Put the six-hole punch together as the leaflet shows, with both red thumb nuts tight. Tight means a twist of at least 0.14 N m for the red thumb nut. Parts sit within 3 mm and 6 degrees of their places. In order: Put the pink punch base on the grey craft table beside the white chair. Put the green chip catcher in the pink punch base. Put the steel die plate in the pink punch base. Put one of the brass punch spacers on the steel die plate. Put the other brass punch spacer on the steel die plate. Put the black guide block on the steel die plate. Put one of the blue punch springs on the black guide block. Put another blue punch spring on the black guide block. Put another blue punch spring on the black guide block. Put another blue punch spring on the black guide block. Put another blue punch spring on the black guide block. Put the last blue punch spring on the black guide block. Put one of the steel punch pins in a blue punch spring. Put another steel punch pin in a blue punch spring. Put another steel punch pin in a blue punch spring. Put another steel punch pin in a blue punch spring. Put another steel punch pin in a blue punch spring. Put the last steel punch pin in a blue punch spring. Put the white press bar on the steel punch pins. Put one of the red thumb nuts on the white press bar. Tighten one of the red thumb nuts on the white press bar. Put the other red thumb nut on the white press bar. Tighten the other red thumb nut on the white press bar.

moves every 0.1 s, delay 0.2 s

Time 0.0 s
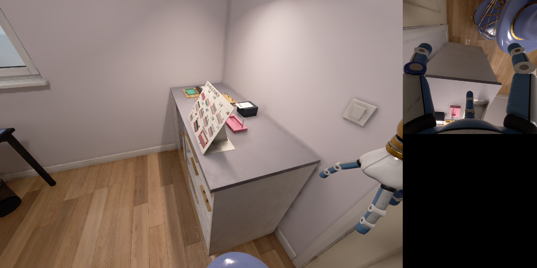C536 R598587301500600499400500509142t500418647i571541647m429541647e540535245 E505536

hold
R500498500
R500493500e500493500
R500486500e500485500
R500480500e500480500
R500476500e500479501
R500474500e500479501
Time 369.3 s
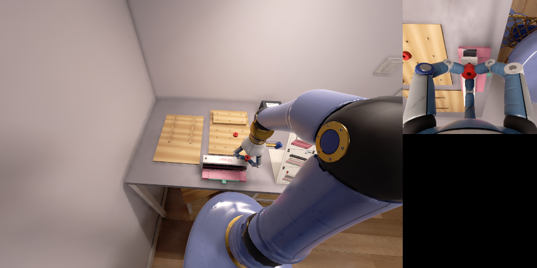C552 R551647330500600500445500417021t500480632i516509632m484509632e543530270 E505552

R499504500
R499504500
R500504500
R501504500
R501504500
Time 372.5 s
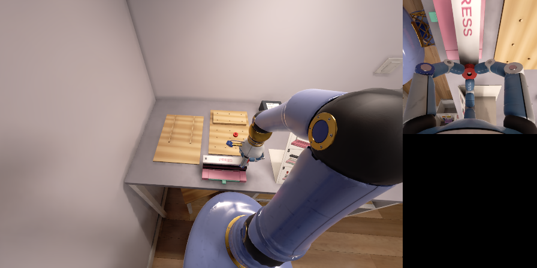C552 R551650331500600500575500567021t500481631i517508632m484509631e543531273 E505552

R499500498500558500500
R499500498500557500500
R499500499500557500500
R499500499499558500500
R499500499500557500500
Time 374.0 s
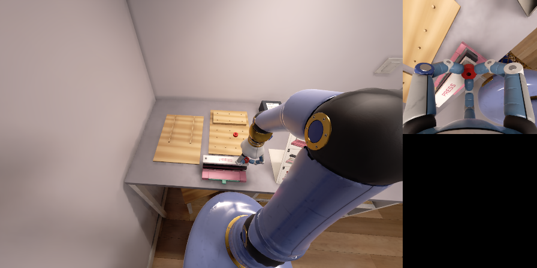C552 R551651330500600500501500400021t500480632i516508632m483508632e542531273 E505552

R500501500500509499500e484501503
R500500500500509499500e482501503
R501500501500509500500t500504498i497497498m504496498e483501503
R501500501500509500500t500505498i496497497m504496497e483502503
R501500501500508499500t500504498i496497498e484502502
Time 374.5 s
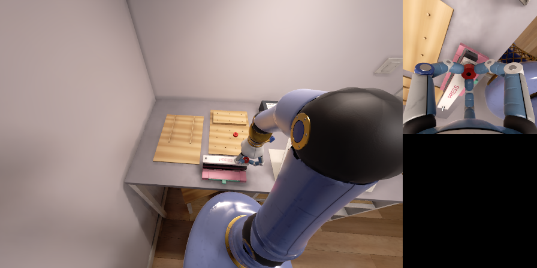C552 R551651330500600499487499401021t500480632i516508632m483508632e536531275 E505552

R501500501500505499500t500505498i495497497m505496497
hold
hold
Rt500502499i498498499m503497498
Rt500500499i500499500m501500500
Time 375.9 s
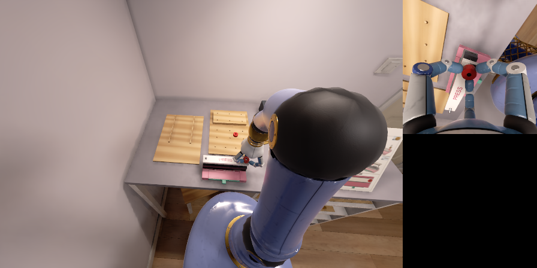C552 R551651330500600499479500402028t500477632i519510632m480510632e532531275 E505552

R500500500500444501500
R500500500500443500500m500501500
R501500500500444500500
R500500500500444500500
R500500500500443500500
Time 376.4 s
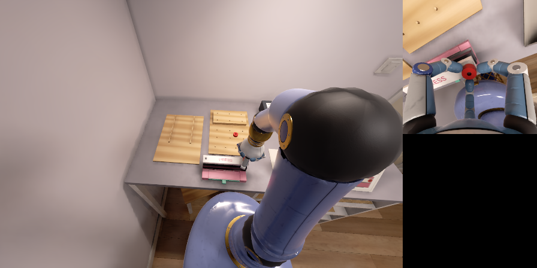C552 R551650330500600500566500424030t500476633i520511632m480511632e535531274 E505552

R500500500500444500500
R500500499500444500500
R500499500500444500500
R501499500500443500500
R501500500500443500500
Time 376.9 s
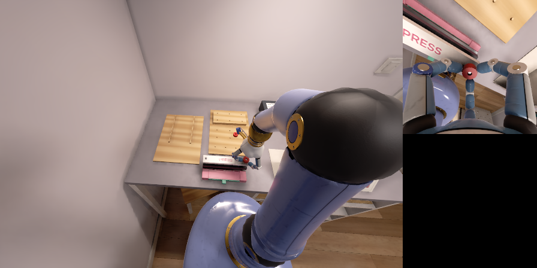C552 R551650330500600500598500519030t500476633i520511632m480512632e537531274 E505552

R500500500500444500500
R499500500500444500500
R500500500500444500500
R500500500500443500500
R500500500500444500500
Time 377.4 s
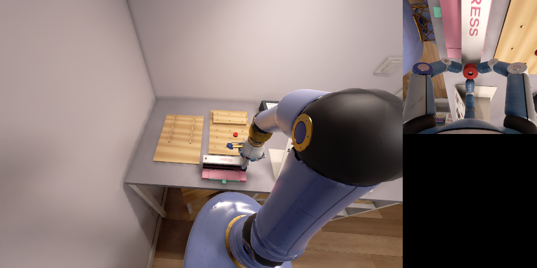C552 R551650330500600500531500595030t500476633i520511632m480512632e539531273 E505552

R500500500500444500500
R500500500500444499500
R500500500500444499500
R500500500500444500500
R500500500500444500500
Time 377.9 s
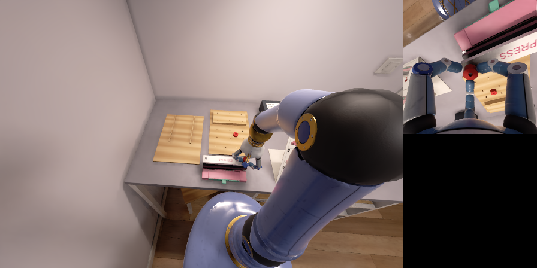C552 R551650330500600500433500574030t500476633i520511632m480512632e539531273 E505552

R500499500500443500500
R500499500500443500500
R500500500500444500500
R500500500500444499500
R500500500500444499500
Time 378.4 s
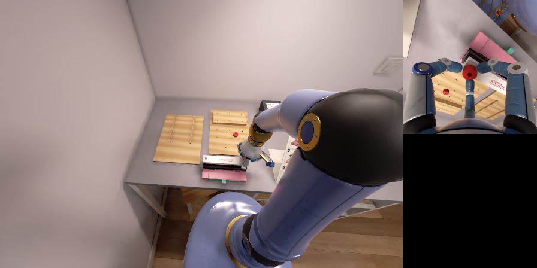C552 R551650330500600500402500478030t500476633i520511632m480512632e540531274 E505552

R500500500500453500500
R500500500500473500500
R501500500501487500500
R500500499500493500500
R500500500500494500500
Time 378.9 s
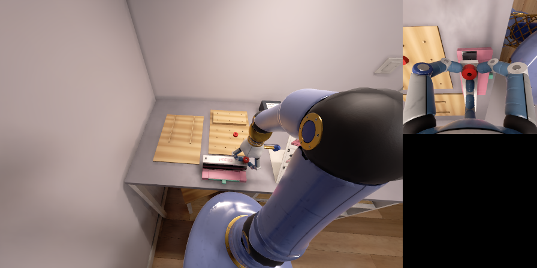C552 R551650330500600500445500416030t500476633i520511632m480512632e541531273 E505552

R500500500500494500500
R500499500500494500500
R500499500500493500500
R500500500500493500500
R500500500500494500500
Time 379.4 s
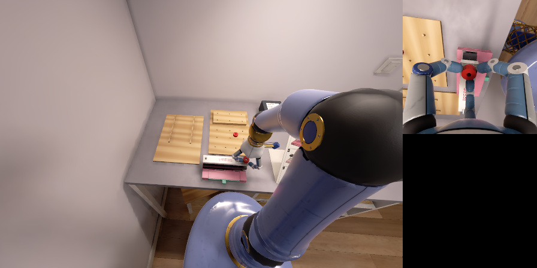C552 R551650330500600500456500410030t500476633i520511632m480512632e541531273 E505552

R500500500500494500500
R500500500500494500500
R500500500500494500500
R500500499500493501500e505499500
R500500500500493501500e510499499
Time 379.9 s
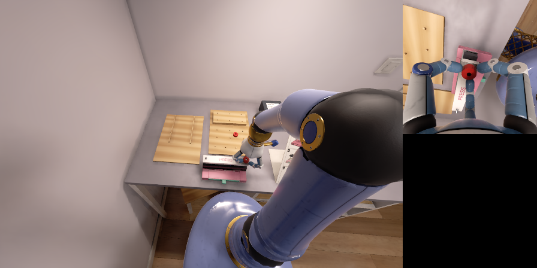C552 R551650330500600500467500406030t500476633i520511632m480512632e541531273 E505552

R501500500500494500500e512500499
R500500500500494500500e512501498
R500499500500494500500
Re506500499
hold
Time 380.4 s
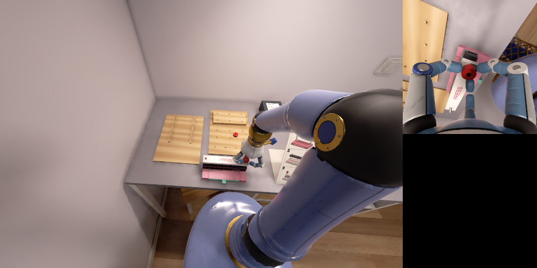C552 R551651330500600500479500402030t500476633i520511632m480512632e546531273 E505552

R500500500
hold
Rt500505500i497498500m503498500
Ri496498500m504497500
Rt500505500
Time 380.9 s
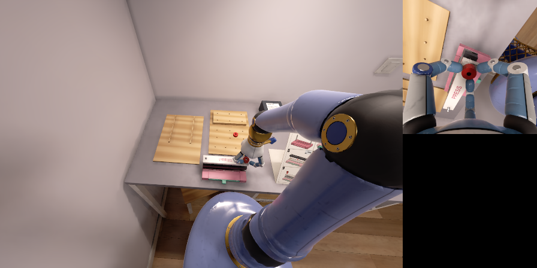C552 R551651330500600500481500402029t500477633i519511632m481512632e547531273 E505552

Rt500499499i496498500m504498500
Rt500500499i499500500m501500500
Rt500502498i497498498m503498498
Rt500505497i495497496m505497496
Rt500506497i494496495m507496495
R500500500500509500500i494496496m506496496
R500499500500530500500
R500499500500548501500i495497497
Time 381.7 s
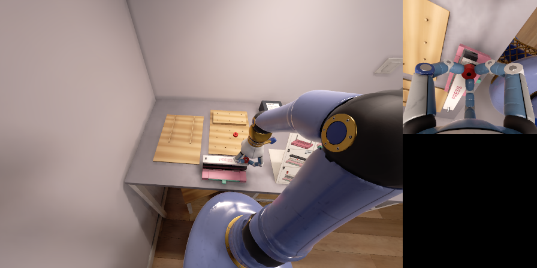C552 R551651330500600500479500402021t500480632i516509631m484509632e547531273 E505552

R500500500500555501500
R500500500500556500500
R500499500499556500500
R501499500499557500500
R501500499499556500500
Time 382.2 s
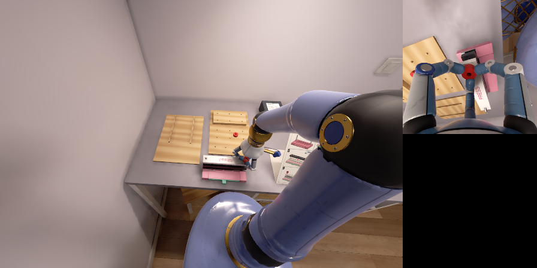C552 R551651330500600500406500466021t500480632i515509631m484510632e546531273 E505552

R501500499500556500500
R501500499500556500500
R501500499499557500500
R501500499499557501500t500503499i495496497m506494496
R501500499500557501500
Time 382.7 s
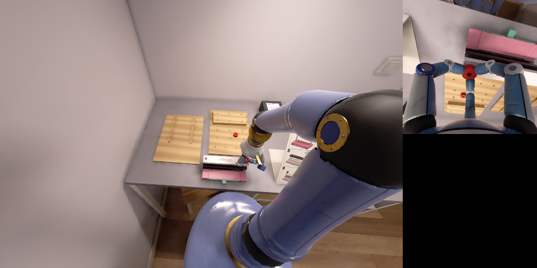C552 R551651330500600500417500556021t500481632i515509632m484510632e545531273 E505552

R501500498500556500500
R501500498499556500500
R500500498499556501500
R500500498500556501500
R500500498500557500500
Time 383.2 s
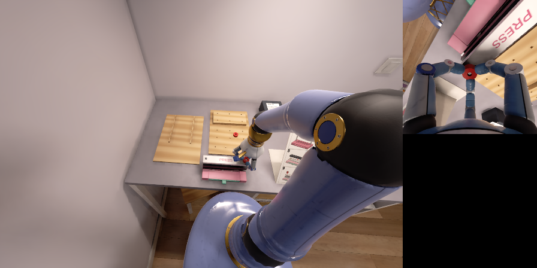C552 R551651330500600500508500600021t500481632i516509632m485510632e545531273 E505552

R500500498499556500500
R500500498500556500500t500503498i494496496m504493496
R500500498500557500500
R499500498500557501500
R499500498500556501500
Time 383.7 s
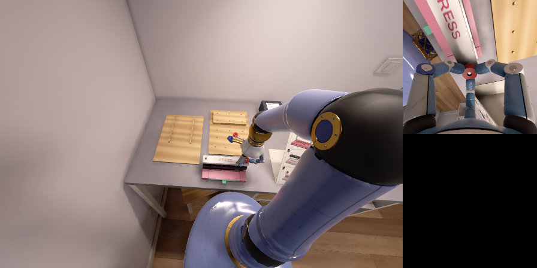C552 R551651330500600500590500543021t500481632i516509632m485510632e544531273 E505552

R499500498499557500500
R499500499499556500500
R499500499500556500500
R499500499500556500500
R499500499499556500500
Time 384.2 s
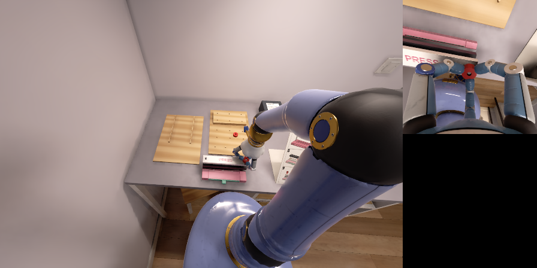C552 R551651330500600500582500443021t500480632i516509631m485509632e543531273 E505552

R499500500499549500500
R499500500500530500500
R500500500500515500500
R500500500500509500500
R500500500500508500500
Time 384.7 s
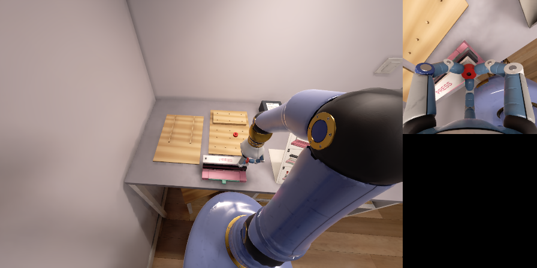C552 R551651330499600500516500401021t500480632i516508631m484508632e543531274 E505552

R500500500500507500500
R500500500500508500500
R500500500500508500500
R500500500500508499500e493500502
R500500500499508499500e487501503
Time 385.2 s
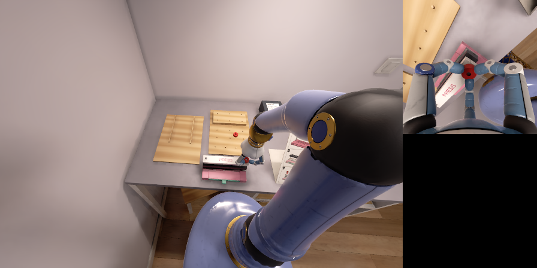C552 R551651330499600500501500400021t500480632i516508631m484508632e543531273 E505552

R500500500500508500500e485501503
R500500500500508500500e485501502
R500500501500508500500e484501503
R501499501500508499500e485502502
R501499501500506499500e488501501
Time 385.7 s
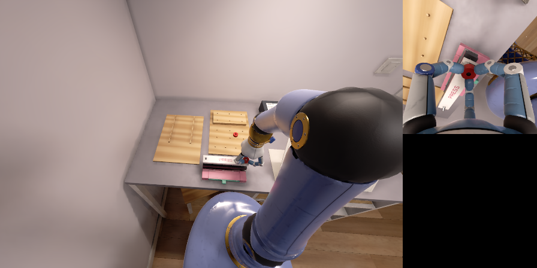C552 R551651330499600500484500401021t500480632i515508631m484508632e536531275 E505552

R501499501500503500500
hold
hold
Rt500503499i498498499m503497498
Rt500501500i500499500m501500500
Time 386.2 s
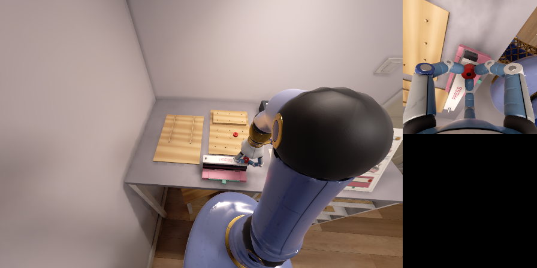C552 R551651330500600500479500402023t500479633i516510632m483510632e533531275 E505552

Rt500499500i501500500m499500500
R500500500t500498500i501501500m499500500
R500500500t500497499i502501499m498500499
Rm498501499
Rt500499500
hold
R500500500500490500500i502501501m499501501
R500500500500468500500
R500500500500450500500i502501501m499501501
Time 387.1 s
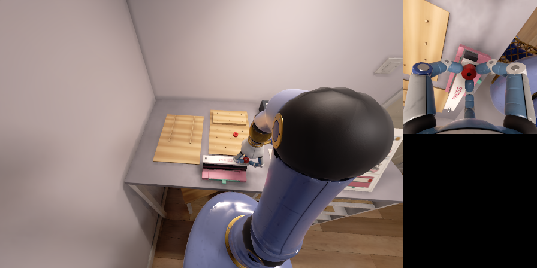C552 R551651330500600500480500402028t500477632i518510631m481510632e533531275 E505552

R500500500500444499500
R500500500500444499500
R500500500500444500500
R501499500500443501500
R501499500500443500500
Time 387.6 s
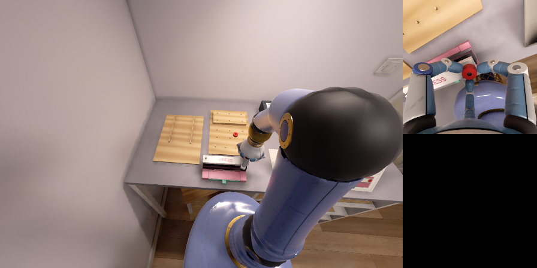C552 R551651330500600500566499425030t500477632i520511632m480511633e535531275 E505552

R500500500500443500500
R499500500500444500500
R500500500500444500500
R500500499500443500500
R500500500500444500500
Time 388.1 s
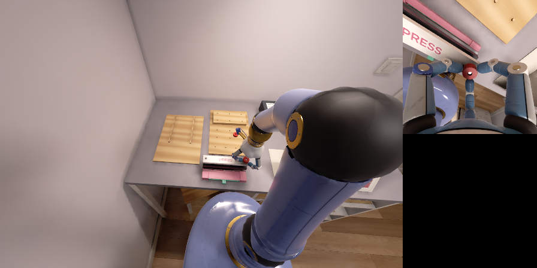C552 R551651330500600500598500521030t500477632i520512632m480511633e537531274 E505552

R500500500500444500500
R500500500500443500500
R500500500500444500500
R500500500500445500500
R500499500500444500500
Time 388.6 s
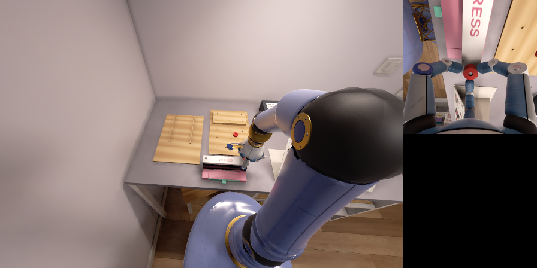C552 R551651330500600500530500595030t500477632i520512632m480511633e539531274 E505552

R500499500500444500500
R500500500500444500500
R500500500500444500500
R500500500500444500500
R500500500500444500500
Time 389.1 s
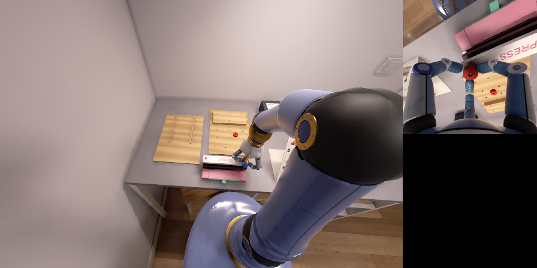C552 R551651330500600500433500574030t500477632i520512632m480511633e540531274 E505552

R500500500500444500500
R500500500501444500500
R500500500501443500500
R500500500500444499500
R500500500500444499500
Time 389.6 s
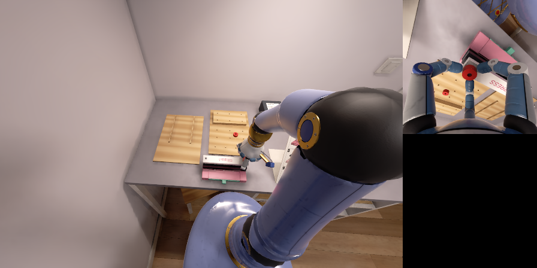C552 R551651330499600500405499468030t500477632i520512632m480511633e540531274 E505552

R501499500500453500500
R501499500500472500500
R500500500500487500500
R499500500500493500500
R500500500501494500500
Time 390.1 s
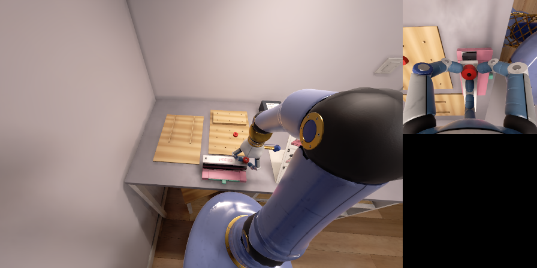C552 R551651330500600500446500416030t500477632i520512632m480511633e541531274 E505552

R500500500501493500500
R500500500500493500500
R500500500500494500500
R501500500500494500500
R500499500500493500500
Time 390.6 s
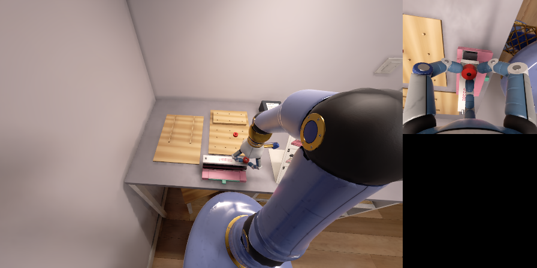C552 R551651330500600500457500410030t500477632i520512632m480511633e541531274 E505552

R500499500500493500500
R500500500500493500500
R500501499500493500500
R500501500500493500500e508500500
R500500500500493500500e513500499
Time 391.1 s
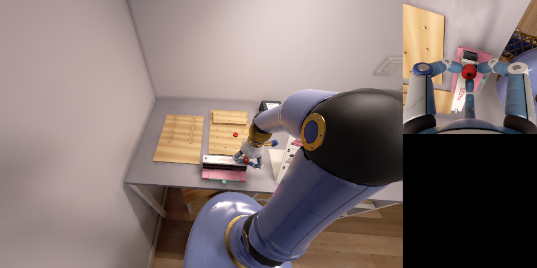C552 R551651330500600500469500405030t500477632i520512632m480511633e541531274 E505552

R501499500500493501500e514500499
R500499500500494501500e512500498
hold
R500500500500499500500
hold
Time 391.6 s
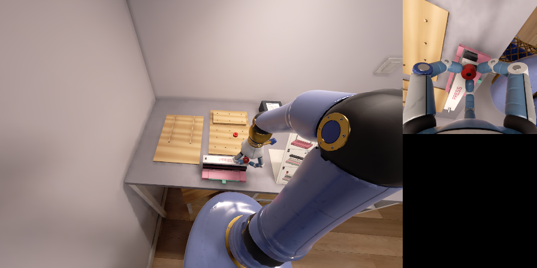C552 R551651330500600500480500402030t500477632i520512632m480511633e547531273 E505552

hold
R500499500t500504500i498499500m503499500
Rt500505500i496498500m504498500
Rt500505500m504498500
Rt500499500i496498501m504497500
